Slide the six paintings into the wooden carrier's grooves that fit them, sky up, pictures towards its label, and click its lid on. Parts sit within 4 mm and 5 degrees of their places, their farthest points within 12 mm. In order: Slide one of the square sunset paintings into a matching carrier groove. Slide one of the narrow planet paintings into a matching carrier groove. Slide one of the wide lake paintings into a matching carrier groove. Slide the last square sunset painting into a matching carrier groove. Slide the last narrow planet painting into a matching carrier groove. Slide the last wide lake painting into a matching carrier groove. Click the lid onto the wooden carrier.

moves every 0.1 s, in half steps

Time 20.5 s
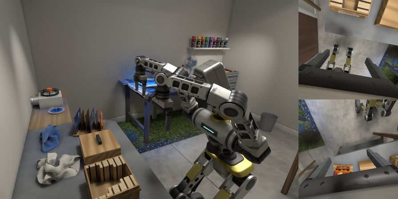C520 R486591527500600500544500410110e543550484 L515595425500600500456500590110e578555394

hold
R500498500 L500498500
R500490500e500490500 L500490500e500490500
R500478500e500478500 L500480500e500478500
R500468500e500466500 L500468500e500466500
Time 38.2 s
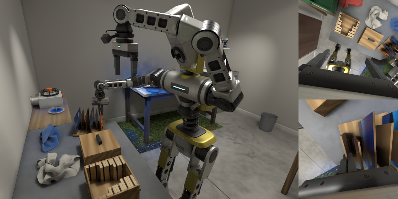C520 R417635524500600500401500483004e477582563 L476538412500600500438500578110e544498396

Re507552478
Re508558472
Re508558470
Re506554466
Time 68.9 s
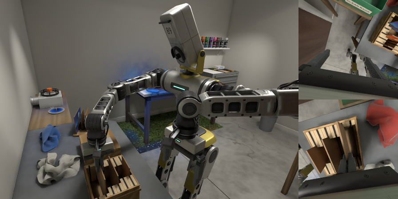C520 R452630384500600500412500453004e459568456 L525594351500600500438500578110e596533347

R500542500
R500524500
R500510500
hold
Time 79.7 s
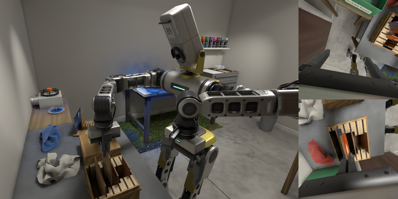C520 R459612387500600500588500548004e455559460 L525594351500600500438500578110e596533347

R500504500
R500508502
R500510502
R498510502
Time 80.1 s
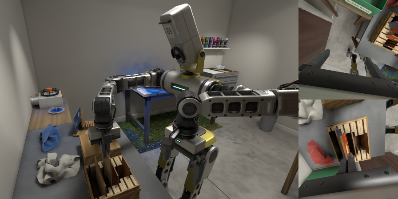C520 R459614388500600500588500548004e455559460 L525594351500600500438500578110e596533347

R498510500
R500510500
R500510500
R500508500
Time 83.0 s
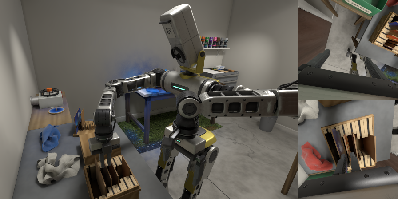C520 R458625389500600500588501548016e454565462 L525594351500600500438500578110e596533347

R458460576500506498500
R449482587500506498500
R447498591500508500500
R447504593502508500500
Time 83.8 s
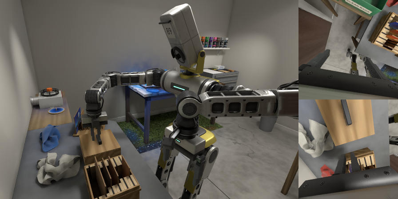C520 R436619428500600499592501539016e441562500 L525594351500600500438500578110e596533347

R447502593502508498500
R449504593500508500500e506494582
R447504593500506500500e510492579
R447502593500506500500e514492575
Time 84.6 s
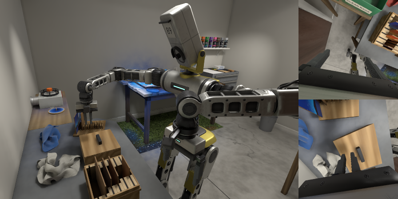C520 R414620467500600500595500530016e446561532 L525594351500600500438500578110e596533347

R447502593500508502500
R447502593500508502500
R447502593500506500500
R447504593500506500500
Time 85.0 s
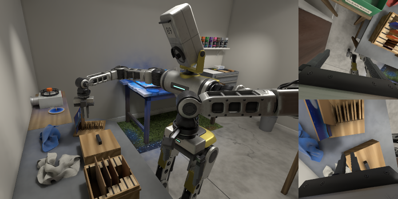C520 R404621485500600499597500525016e451560541 L525594351500600500438500578110e596533347

R447504591502506500500
R447502593502508500500
R449502589500508500500
R451502583500506502500
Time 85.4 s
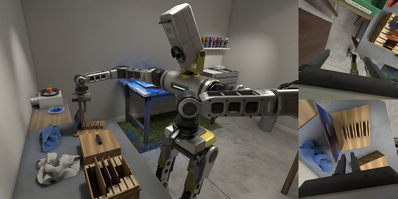C520 R392621507501600500598499519016e453560545 L525594351500600500438500578110e596533347

R462502566500504502500
R474502543
R485502523502502500500
hold
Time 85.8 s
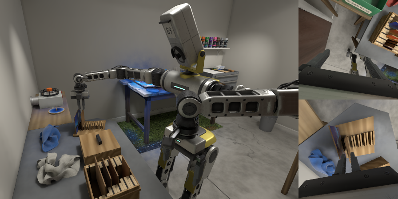C520 R385622518500600500598500517016e452561544 L525594351500600500438500578110e596533347

hold
hold
R500508500
R500520502
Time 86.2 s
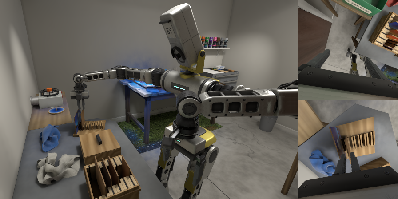C520 R385622518500600500599500517016e452561544 L525594351500600500438500578110e596533347

R500536502
R500544500
R500544500
R500538500
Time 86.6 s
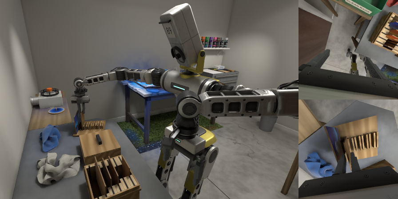C520 R385630518500600500599500517016e452563543 L525594351500600500438500578110e596533347

R500528500
R500516500
hold
hold
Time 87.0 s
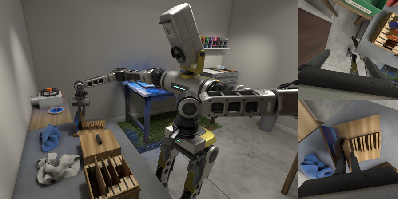C520 R385635518500600500599500517016e452564542 L525594351500600500438500578110e596533347

R500500500500500500485
hold
hold
hold
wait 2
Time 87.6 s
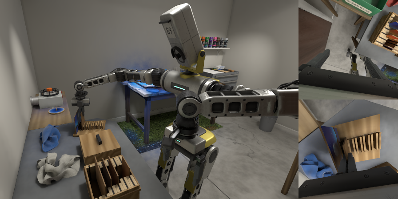C520 R385635518500600500599500517004e452564542 L525594351500600500438500578110e596533347

R500486500e500488502
R500468500
R500442500
R500420500
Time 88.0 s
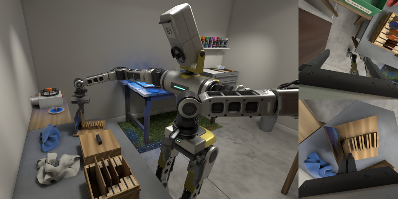C520 R385630518500600500599500517004e452562543 L525594351500600500438500578110e596533347

R500400500
R502392498
R509394488
R517402477500498500500
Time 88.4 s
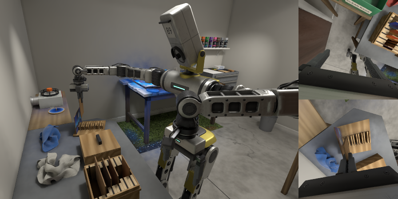C520 R386609518500600500599500517004e453557544 L525594351500600500438500578110e596533347

R524428465500482500500
R530458456500464500500
R539482442500444500500
R548492431500432498500
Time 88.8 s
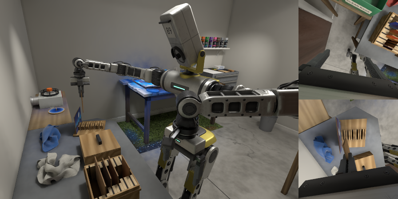C520 R392596508499600500591501540004e453555545 L525594351500600500438500578110e596533347

R557496419500426498500
R561498411500426500500
R563500409498426500500e493494486
R563502409498426498500
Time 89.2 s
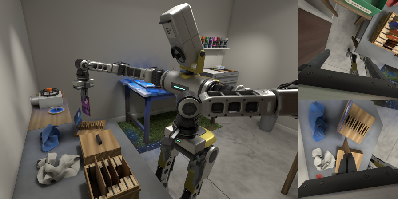C520 R405595490499600500557500582004e452555543 L525594351500600500438500578110e596533347

R563500409500428498500
R563500409500428500500
R563500409500428500500
R563500409500426500500
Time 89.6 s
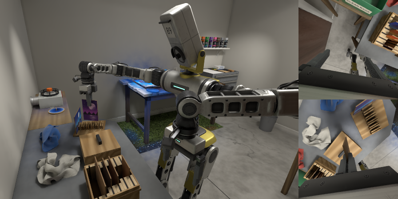C520 R418595470500600500507500600004e447554535 L525594351500600500438500578110e596533347

R563500409500426498500
R563500409498428498500e479494437
R563500409498428500500e482490431
R563500411500428500500e484492425
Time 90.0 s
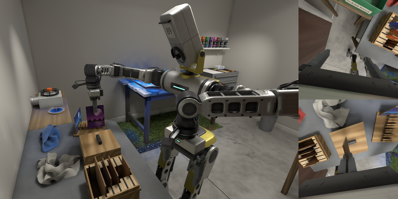C520 R432595451500600500454500589004e443553521 L525594351500600500438500578110e596533347

R563500411500428500500e488492419
R563500409498428500500e492494417
R563498409498428500500e497498410
R563498409500426500500
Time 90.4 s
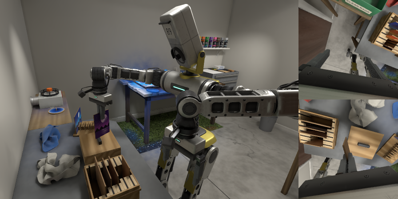C520 R445595432500600500415500553004e441552503 L524594351500600500438500578110e596533347

R563502409500426500500
R563502409498428500500
R563500411498428500500
R559500415500426500500
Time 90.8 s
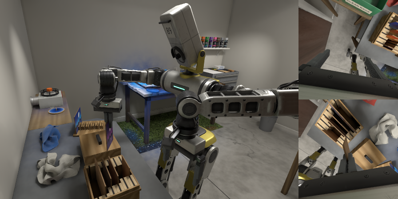C520 R458595412500600500400500501004e444552482 L525594351500600500438500578110e596533347

R546502432500428500500
R535506452500434500500
R530520460498452500500
R530536458498474500500
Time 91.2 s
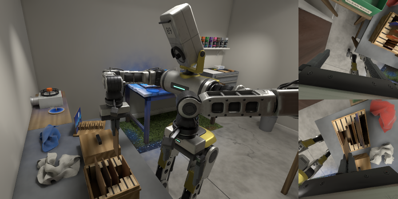C520 R467597400500600500410500456004e449552469 L525594351500600500438500578110e596533347

R524556463500490500500
R515566475
R507556488
R502538496
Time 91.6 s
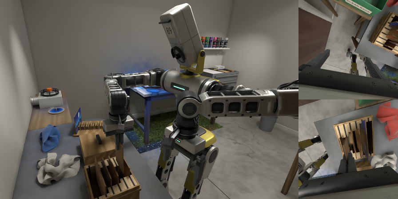C520 R471609394500600501412500452004e452558464 L525594351500600500438500578110e596533347

R500518500
hold
R500500500
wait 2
R500502500
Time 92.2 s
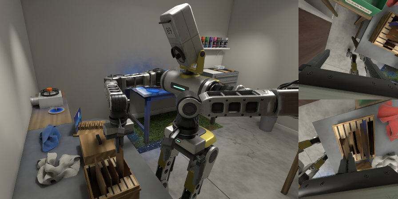C520 R471612394500600500412500452004e452559464 L525594351500600500438500578110e596533347

R500506500
R500510500
R500510498
R500508498
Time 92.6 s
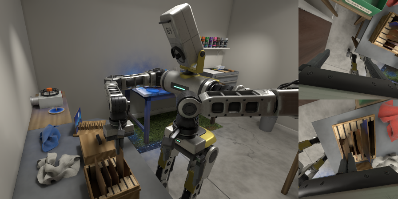C520 R471614394500600500412500452004e452560464 L525594351500600500438500578110e596533347

R500508500
R500510500
R500510500
R500510500
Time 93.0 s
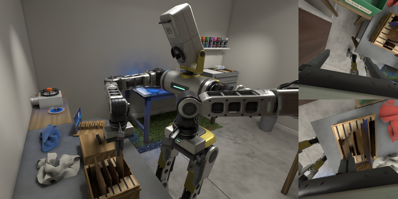C520 R471616394500600500412500452004e452561464 L525594351500600500438500578110e596533347

R500508500
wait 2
R500500500
hold
R500502500
R500512500
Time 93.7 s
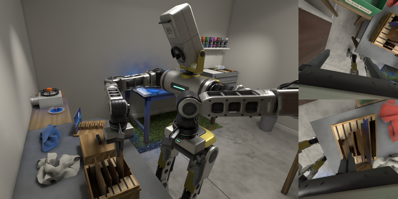C520 R471617394500600500412500452004e453562464 L525594351500600500438500578110e596533347

R500528500
R500548500
R500564500
R500566500
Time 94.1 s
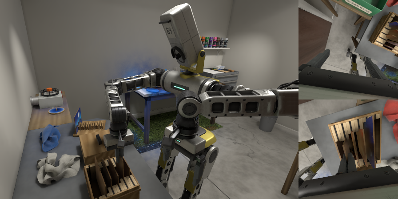C520 R471624394500600500412500453004e453567464 L525594351500600500438500578110e596533347

R500560500
R500542500
R502524500
R500508500
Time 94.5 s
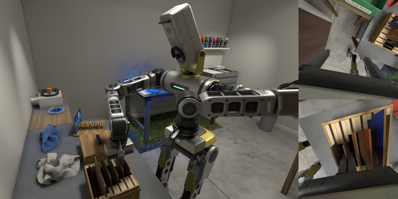C520 R471635394500600500412500452004e454571464 L525594351500600500438500578110e596533347

R500502500
hold
hold
R500500500500500500512
hold
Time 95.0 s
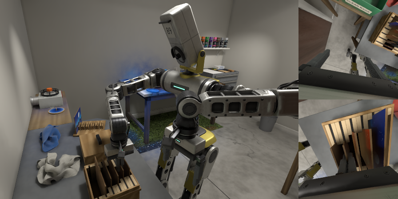C520 R471636394500600500412500452004e454571464 L525594351500600500438500578110e596533347

hold
hold
R500494500
R500480500
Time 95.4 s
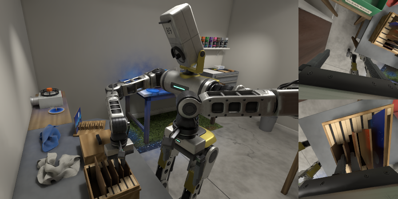C520 R471636394500600500412500452016e454571464 L525594351500600500438500578110e596533347

R498458502
R496432508
R481424525
R459436552500504500500
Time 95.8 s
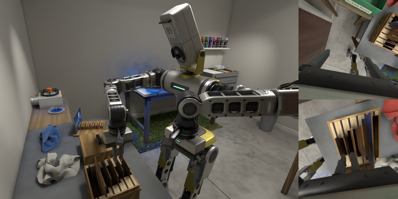C520 R469623396500600500412500452016e451565466 L525594351500600500438500578110e596533347

R444462573500506500500
R437486583500508498500
R433500586502508498500
R431504586502506500500
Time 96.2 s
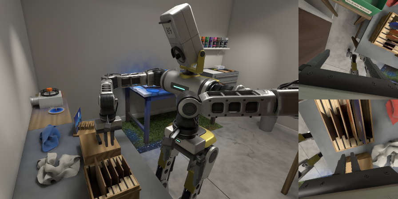C520 R454618415500600500409500458016e443563484 L525594351500600500438500578110e596533347

R433504586500506500500
R433504588500506500500
R433504588502506500500
R433502586502506500500
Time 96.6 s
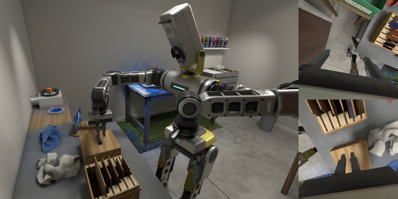C520 R442619432500600500408500461016e441563504 L525594351500600500438500578110e596533347

R433502586500508500500
R433502586500508500500
R433504586500506500500
R431504586500506500500e514488565
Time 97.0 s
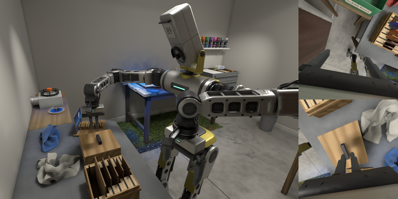C520 R426620453500600499406500466016e443562521 L525594351500600500438500578110e596533347

R433504586502506500500
R433502586502508500500
R433504588500508500500
R431504588500506502500
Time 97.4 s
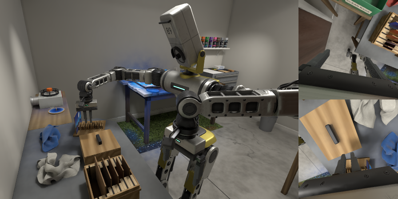C520 R412621472500600500404500471016e447561533 L525594351500600500438500578110e596533347

R433502586500506502500
R433502584500506500500
R433502586500508500500
R433504588502508500500
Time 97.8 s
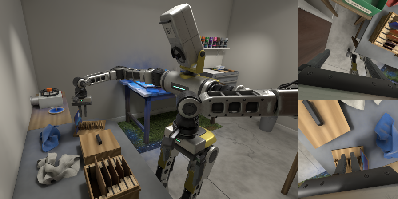C520 R399621488500600499403500476016e450561539 L525594351500600500438500578110e596533347

R433504586502506500500
R431502586500506500500
R433502582500506502500
R440502577500506502500
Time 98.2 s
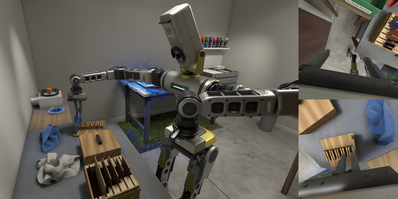C520 R384622508500600499402500481016e449561539 L525594351500600500438500578110e596533347

R453502562502504502500
R468502542502504500500
R481500523
hold
